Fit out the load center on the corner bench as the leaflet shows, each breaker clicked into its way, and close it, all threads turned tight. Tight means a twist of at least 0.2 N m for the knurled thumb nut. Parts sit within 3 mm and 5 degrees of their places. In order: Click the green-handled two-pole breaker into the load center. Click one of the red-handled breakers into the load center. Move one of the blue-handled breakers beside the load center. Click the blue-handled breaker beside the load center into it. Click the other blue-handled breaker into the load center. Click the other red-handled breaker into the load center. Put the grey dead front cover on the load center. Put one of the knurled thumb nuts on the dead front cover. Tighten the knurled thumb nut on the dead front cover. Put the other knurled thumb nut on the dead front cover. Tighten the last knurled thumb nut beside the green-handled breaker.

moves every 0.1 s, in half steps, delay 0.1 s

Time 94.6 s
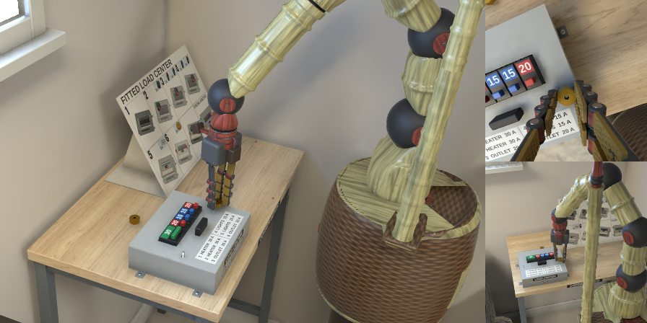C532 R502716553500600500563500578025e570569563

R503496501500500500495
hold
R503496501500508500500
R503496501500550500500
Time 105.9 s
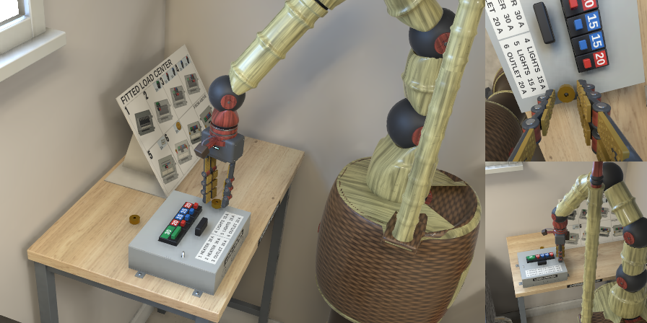C532 R502714554500600500410500545032e572568563

R502498499500380500500
R503496501500380500500
R503496501500380500500
R503496501500380500500
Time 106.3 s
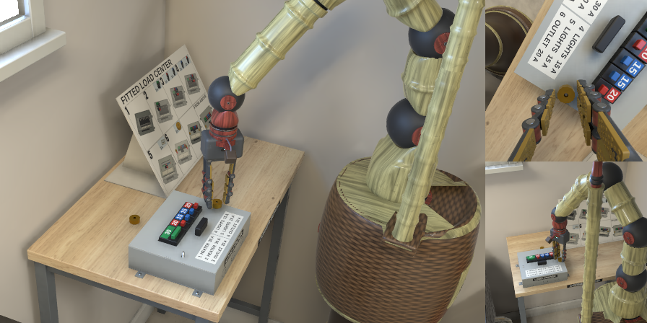C532 R502714553500600500408500461032e571568563

R503496501500380500500
R503496501500380500500
R503496501500380500500
R503498501500380500500
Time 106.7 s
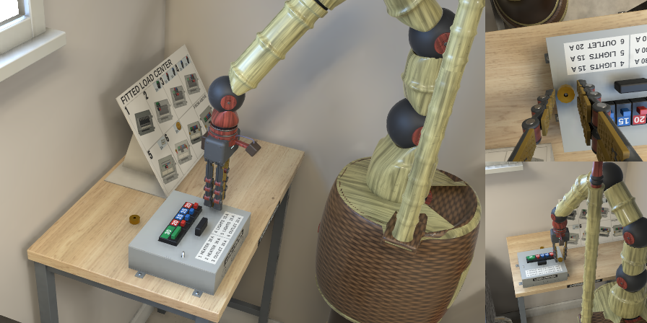C532 R502714553500600500469500405032e572568563

R503498501500380500500
R504498503500380500500
R503496501500380500500
R503496501500380500500
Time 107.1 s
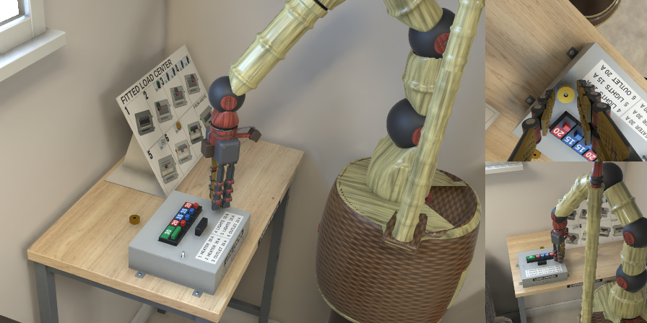C532 R502714553500600500551500414032e571568563

R503496501500380500500
R503496501500380500500
R503502501500380500500
R503510501500380500500
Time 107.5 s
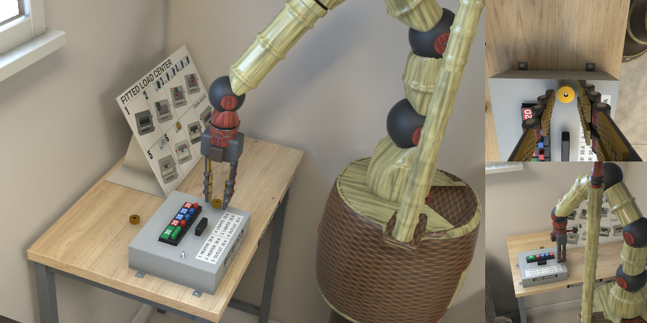C532 R502714553500600500598500483032e572568563

R503512501500406500500
R503506501500452500500
hold
hold
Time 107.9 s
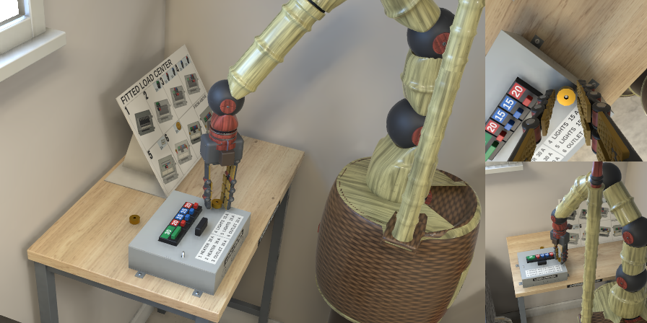C532 R502717553500600500593500536032e570569562

hold
R503496501500500500468
hold
hold
hold
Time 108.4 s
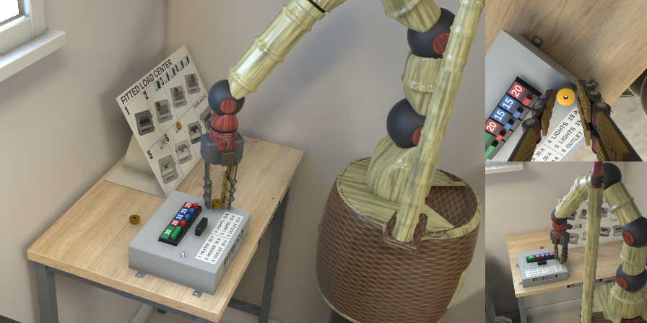C532 R502717553500600500593500536032e570569562

hold
hold
hold
hold
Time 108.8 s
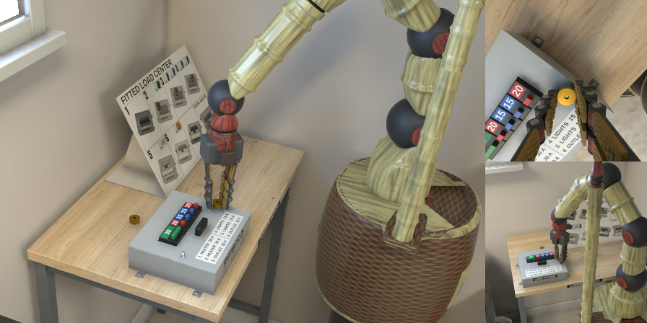C532 R502717553500600500594500535025e570569562

hold
hold
R504496503500524500500
R504496503500568500500
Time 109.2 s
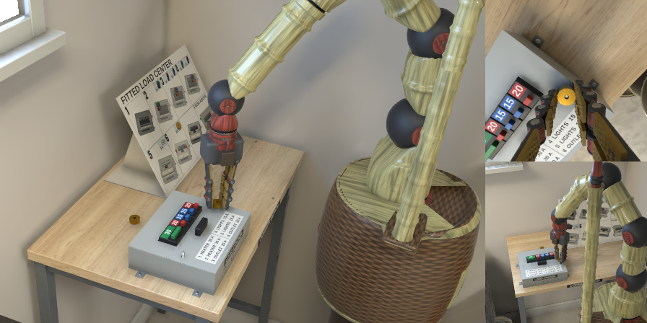C532 R502717553500600500594500535024e570569562

R504496503500600500500
R505496502500612500500
R505496502500614500500
R505496502500616500500
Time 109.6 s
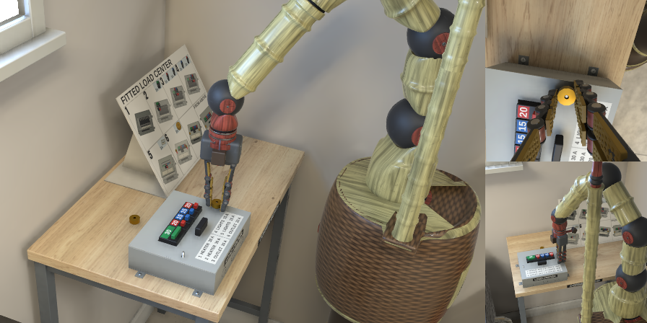C532 R502717553500600500597500477024e570569563

R505496502500616500500
R504496500500616500500
R504496500500614500500
R504496500500614500500
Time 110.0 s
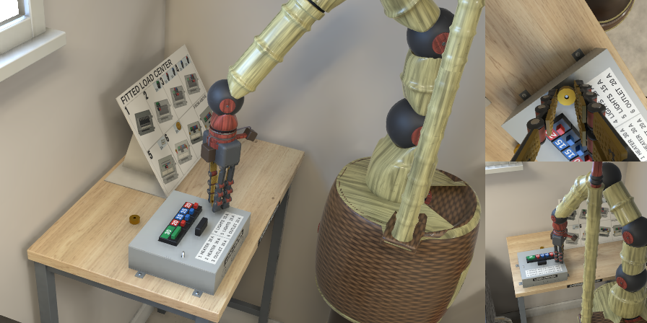C532 R502717554500600500550500413024e570569563

R504496500500616500500
R504496500500616500500
R504496500500616500500
R504496498500614500500
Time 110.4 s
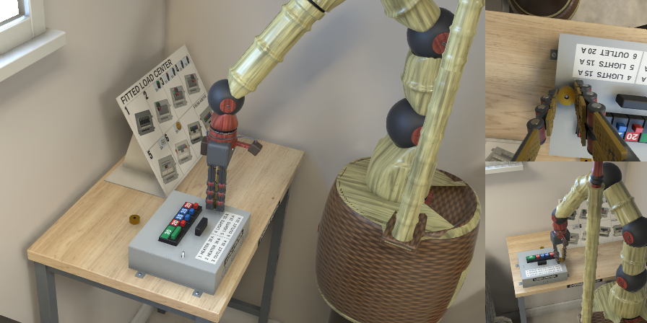C532 R502717554500600500471500404024e570569563

R504496498500614500500
R502496499500616500500
R502496499500616500500
R502496499500616500500
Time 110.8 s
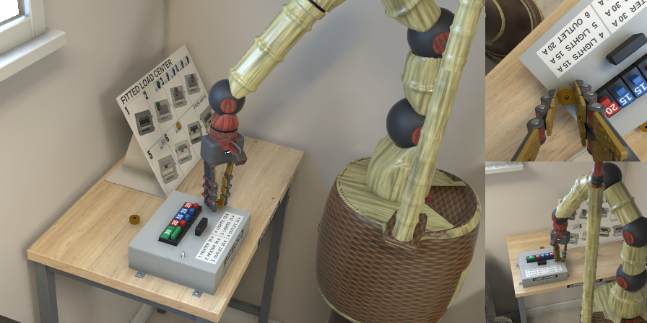C532 R502717554500600500411500455024e570569563

R502496499500614500500
R502496499500614500500
R502496499500604500500
R502496499500586500500
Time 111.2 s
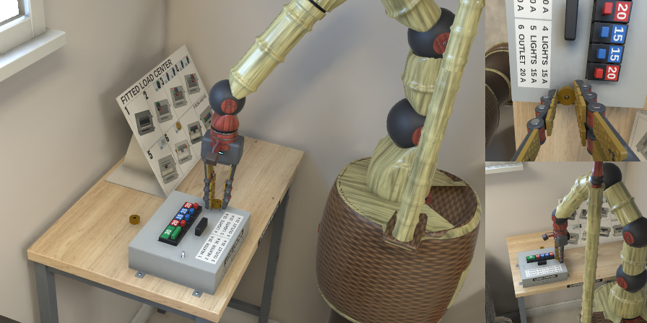C532 R502717554500600500406500533024e570569563

R502496499500564500500
R503496501500542500500
R503496501500526500500
hold
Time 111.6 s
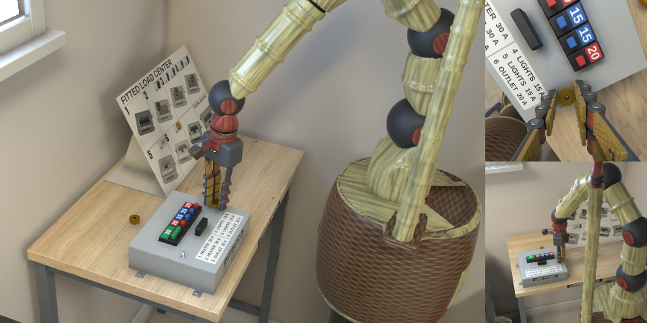C532 R502717553500600500431500572024e570569562

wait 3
R503496501500502500510
R503496501500502500509
hold
hold
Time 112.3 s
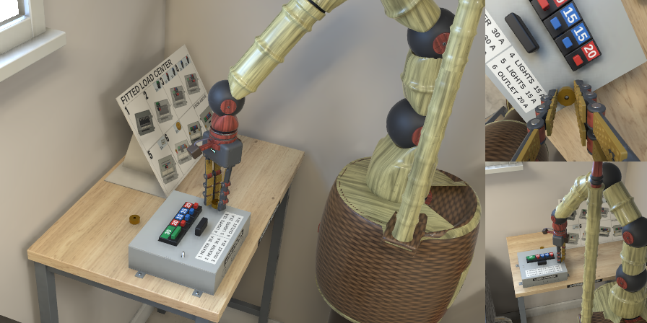C532 R502717553500600500435500576024e570569562

hold
hold
R503494501
R503482501
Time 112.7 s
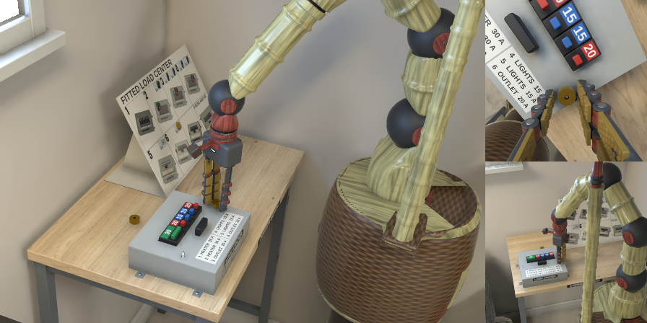C532 R502717553500600500435500576033e570569562

R501468502500496500500
R492456502500472500500
R479454502500442500500
R455462501500416500500
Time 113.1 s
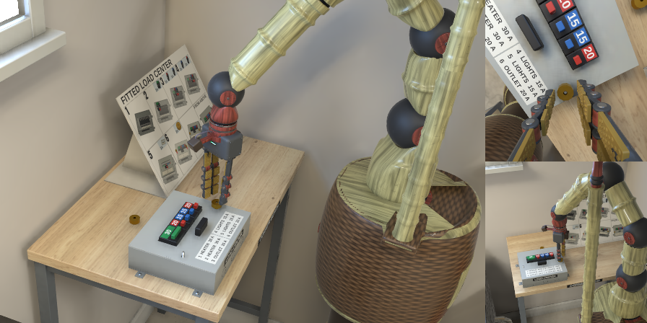C532 R501710553500600500426500567033e573567563

R439478501500402500500
R426490501500396500500
R421496501500394500500
R420496502500394500500
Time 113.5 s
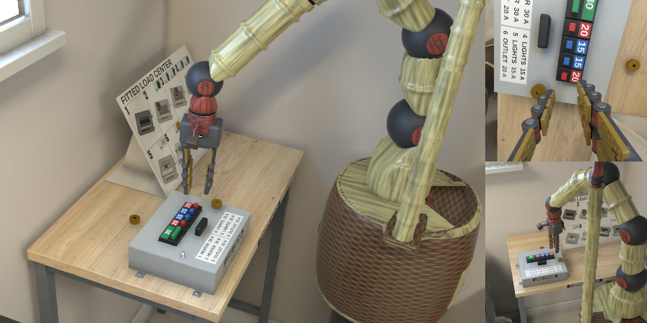C532 R487707553500600500400500504033e567569563

R421496501498394501500
R421496501498392501500
R421498501499392503500
R424502502501394502500
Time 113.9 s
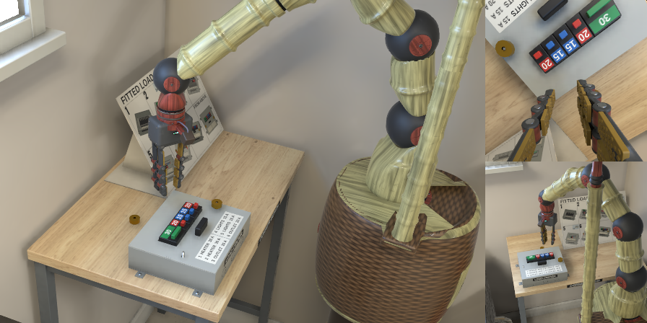C532 R470706553501600500425500434033e555575562

R433510502501394502500
R444520501499394503500
R458532502498394501500
R470540503499402503500
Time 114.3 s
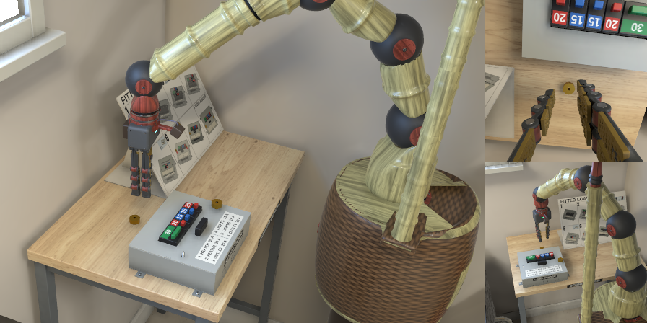C532 R456710553501600500491500400033e544582562

R482544500499412503500
R494536501501436502500
R500522500501460502500
R503508501499480503500
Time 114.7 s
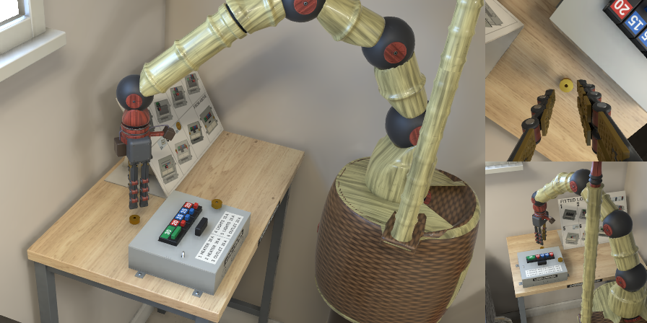C532 R452719554500600500545500411033e538589562

hold
R504496503500500500500
hold
hold
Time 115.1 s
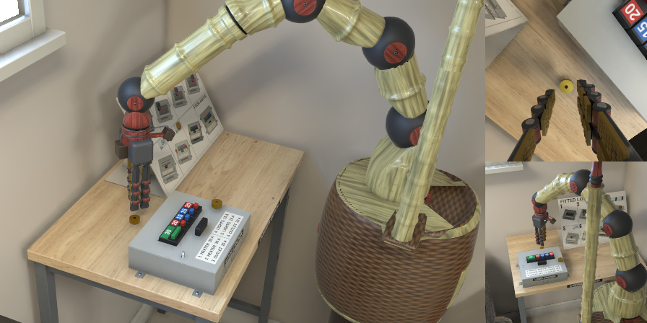C532 R452720554500600500550500413033e537589562

R502510499500506500509
R501526497500510500500
R501546497500512500500
R499556498501510502500
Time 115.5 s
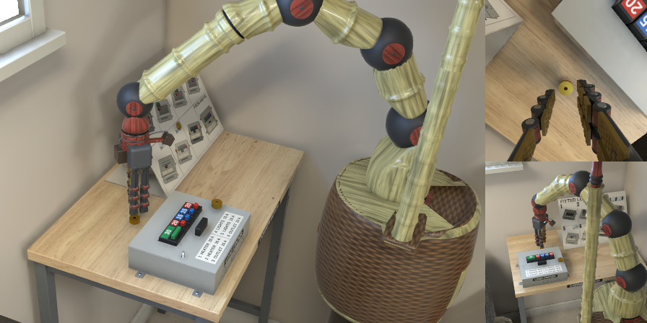C532 R452724553500600500546500411033e536591561

R503550501
R503530501498502501500
R503510501
hold
